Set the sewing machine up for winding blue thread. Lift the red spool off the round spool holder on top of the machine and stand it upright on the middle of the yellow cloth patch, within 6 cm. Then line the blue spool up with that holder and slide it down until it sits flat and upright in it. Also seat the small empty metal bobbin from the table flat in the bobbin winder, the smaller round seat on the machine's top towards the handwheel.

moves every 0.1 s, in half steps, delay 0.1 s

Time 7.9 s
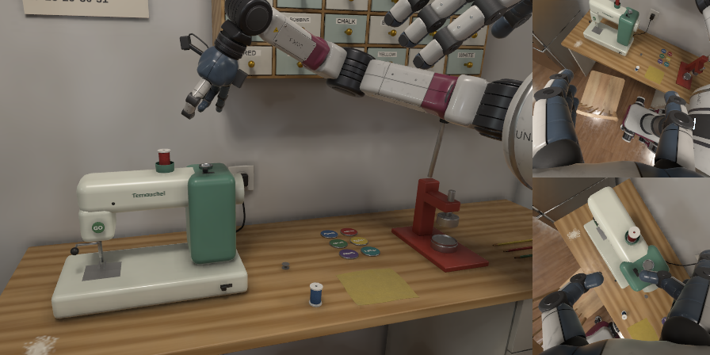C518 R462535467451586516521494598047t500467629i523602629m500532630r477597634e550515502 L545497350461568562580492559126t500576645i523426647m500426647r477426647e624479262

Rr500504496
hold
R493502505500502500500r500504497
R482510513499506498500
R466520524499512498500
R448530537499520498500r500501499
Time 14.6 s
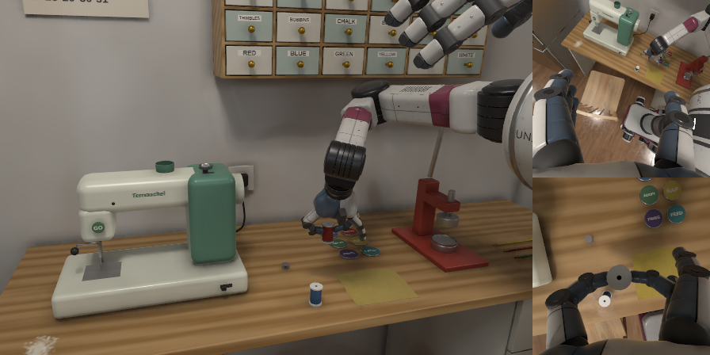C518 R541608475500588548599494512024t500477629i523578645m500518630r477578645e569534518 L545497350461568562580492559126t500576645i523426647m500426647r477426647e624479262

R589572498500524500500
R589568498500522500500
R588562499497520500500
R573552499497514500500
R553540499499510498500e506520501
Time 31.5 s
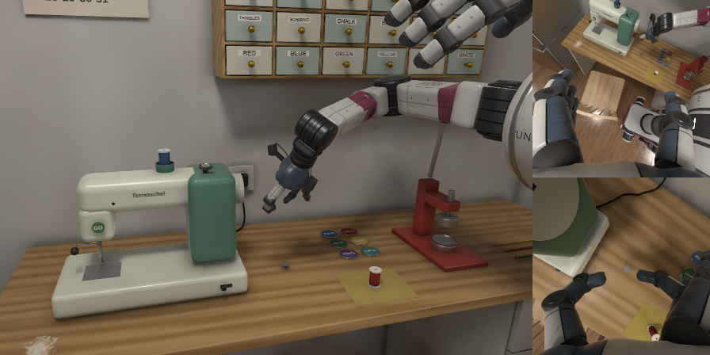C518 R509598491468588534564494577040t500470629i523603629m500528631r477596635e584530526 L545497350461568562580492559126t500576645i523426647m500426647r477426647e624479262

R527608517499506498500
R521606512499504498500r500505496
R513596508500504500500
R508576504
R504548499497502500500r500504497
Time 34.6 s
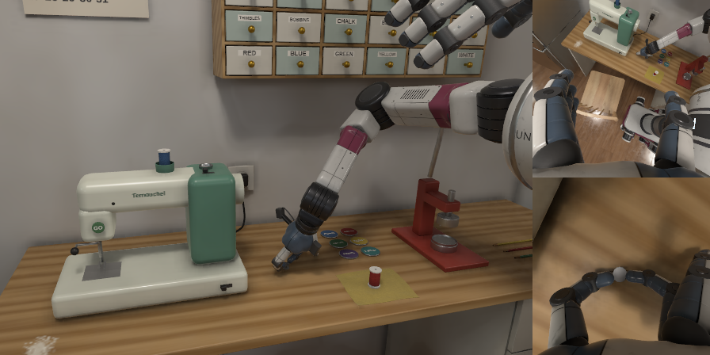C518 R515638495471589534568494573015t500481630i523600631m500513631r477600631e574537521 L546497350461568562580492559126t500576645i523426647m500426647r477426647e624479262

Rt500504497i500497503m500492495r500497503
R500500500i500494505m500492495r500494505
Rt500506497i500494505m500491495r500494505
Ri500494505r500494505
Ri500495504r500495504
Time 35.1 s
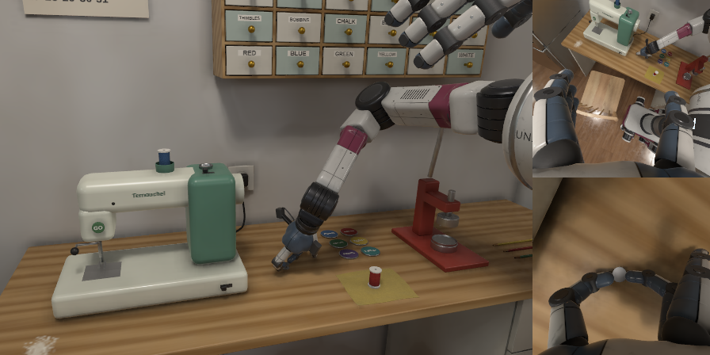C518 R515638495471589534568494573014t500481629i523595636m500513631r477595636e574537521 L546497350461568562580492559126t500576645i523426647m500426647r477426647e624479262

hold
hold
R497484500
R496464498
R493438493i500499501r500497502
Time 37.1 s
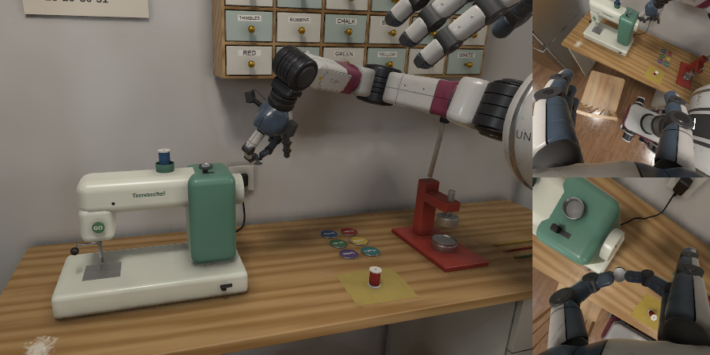C518 R494561485468589531561494579013t500481629i523587641m500512631r477588640e570522519 L546497350461568562580492559126t500576645i523426647m500426647r477426647e624479262

R394490507501498502500
R400512508501496502500
R424530508
R452536505
R478526504
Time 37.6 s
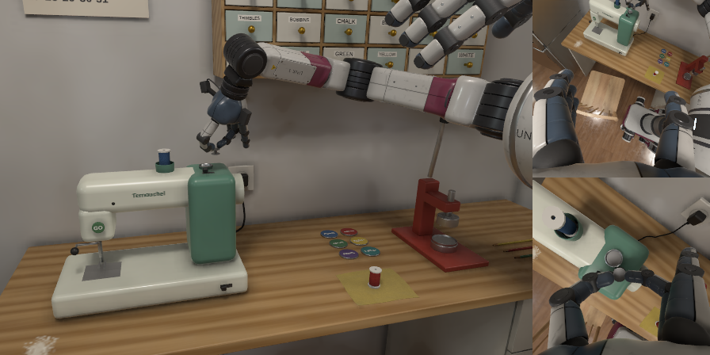C518 R469559487469590530559493581013t500481629i523587641m500512631r477588640e556520508 L545497350461568562580492559126t500576645i523426647m500426647r477426647e624479262

R494512502
hold
hold
R495508506500500503500
R490514510
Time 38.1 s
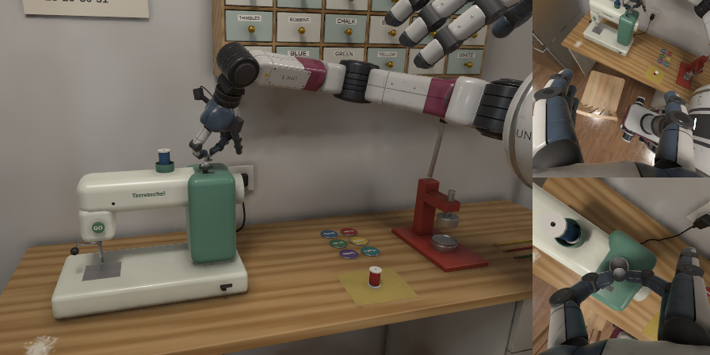C518 R466562487468589531559494581013t500481629i523587641m500512631r477588640e554520507 L545497350461568562580492559126t500576645i523426647m500426647r477426647e624479262

R491518509
R495518503
R498518501
R500514500
hold
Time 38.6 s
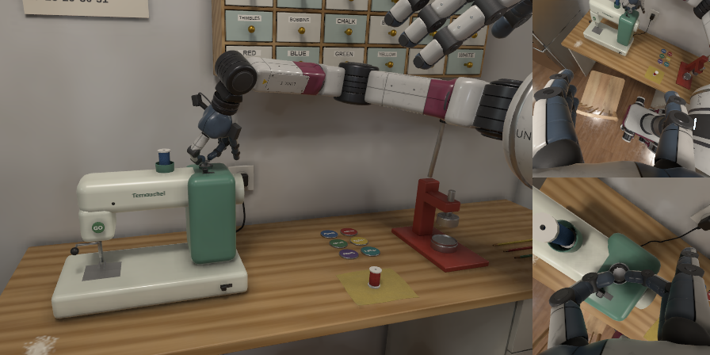C518 R465566489467589531559494581013t500482629i523587641m500512631r477588640e554522507 L545497350461568562580492559126t500576645i523426647m500426647r477426647e624479262

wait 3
Rt500504498m500493495
Rt500501500m500497499
Rt500499500i500501500m500501500
Rt500497500m500502500
Rt500496500m500504500
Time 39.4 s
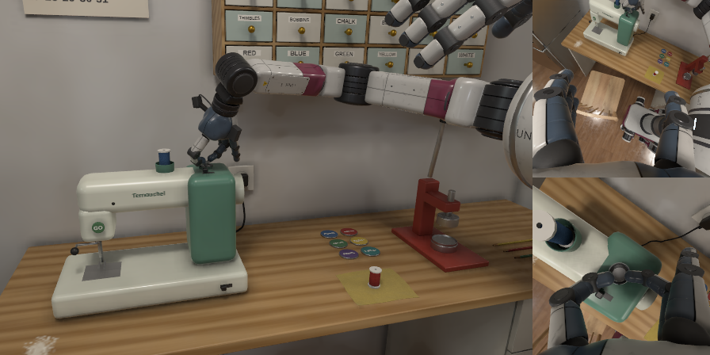C518 R465567489466589531559495581013t500481629i523587641m500512631r477588640e555522507 L546497350461568562580492559126t500576645i523426647m500426647r477426647e624479262

Rt500495500m500505500
Rt500489500i500507495m500514500r500507495
Rt500491501i500511492m500513500r500510492
Ri500511492r500511492
Rt500497501i500509493
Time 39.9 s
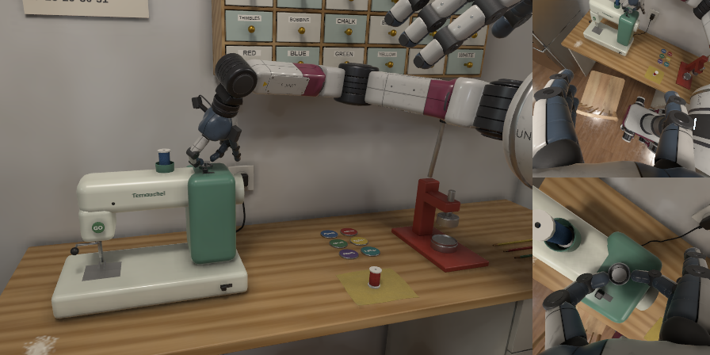C518 R465567489467589531559494581033t500473629i523592638m500523631r477593637e555522507 L546496350461568562580492559126t500576645i523426647m500426647r477426647e624479262

Rt500499500i500506495r500506495
Rt500500499
hold
hold
R500498500i500501499r500501499
R500486500
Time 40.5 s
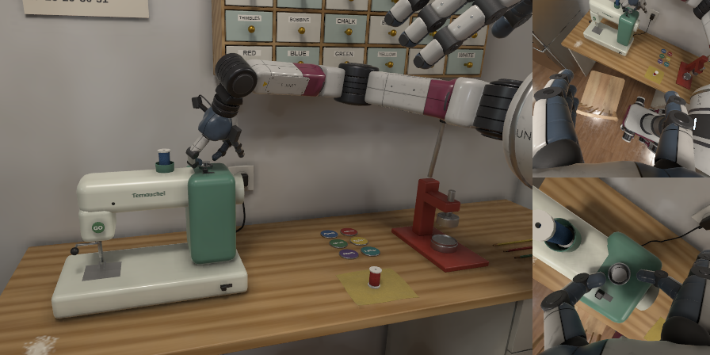C518 R465567489467589531559494581040t500470629i523602630m500528631r477602630e555522507 L546497350461568562580492559126t500576645i523426647m500426647r477426647e624479262

R500470500
R504452499501500502500
R510438497504500502500
R523430494505500504500
R536430489505500504500
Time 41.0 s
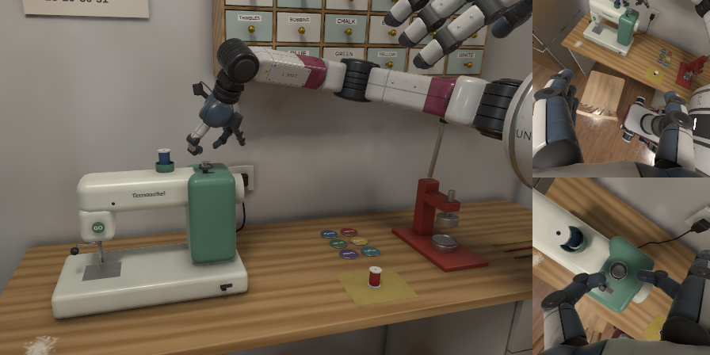C518 R466558489466588532559494580040t500470629i523601630m500528631r477602629e555519507 L545497350461568562580492559126t500576645i523426647m500426647r477426647e624479262

R551440486506500505500
R560454484506500505500e526500519
R557470484
R545482487501500502500
R527490493
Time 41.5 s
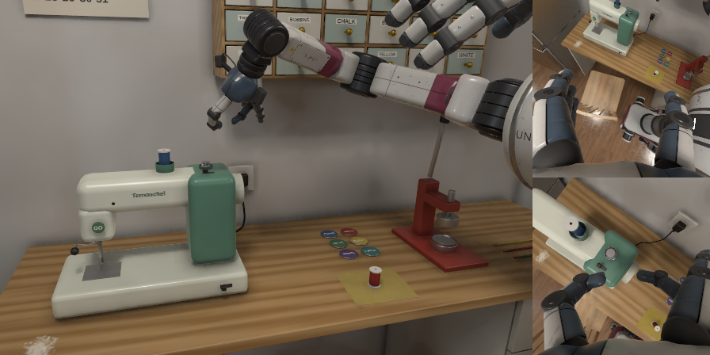C518 R478544485461585536559493580041t500470629i523601630m500528631r477602629e560517512 L546497350461568562580492559126t500576645i523426647m500426647r477426647e624479262

hold
hold
hold
hold
hold
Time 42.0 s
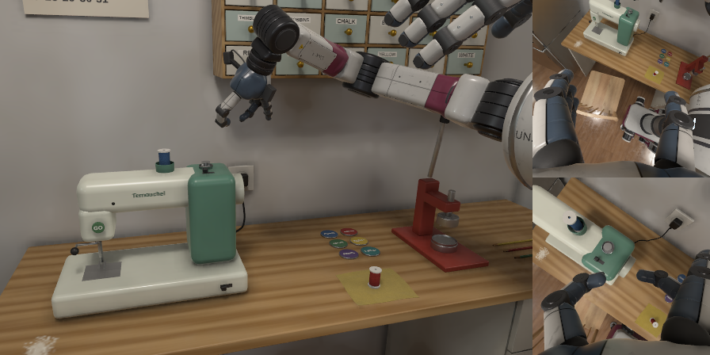C518 R482542484461585536559493580041t500470629i523601630m500528631r477602629e562517513 L545497350461568562580492559126t500576645i523426647m500426647r477426647e624479262

hold
hold
hold
hold
hold
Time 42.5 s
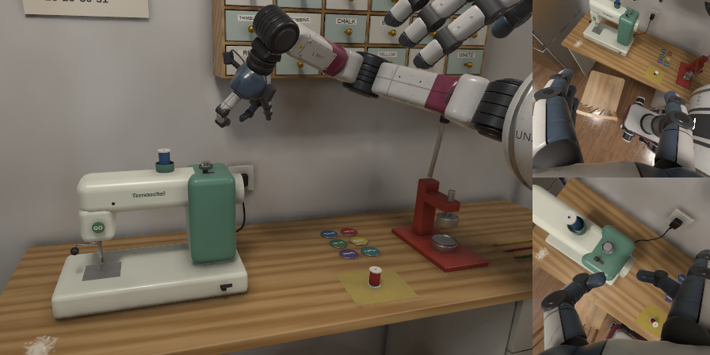C518 R482543484461585536559493580041t500470629i523601630m500528631r477602629e562517513 L545497350461568562580492559126t500576645i523426647m500426647r477426647e624479262

hold
hold
hold
hold
hold
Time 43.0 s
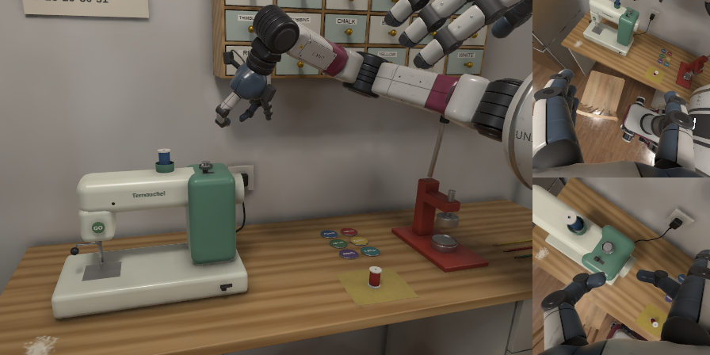C518 R482542484461585536559493580041t500470629i523601630m500528631r477602629e562517513 L546497350461568562580492559126t500576645i523426647m500426647r477426647e624479262

done
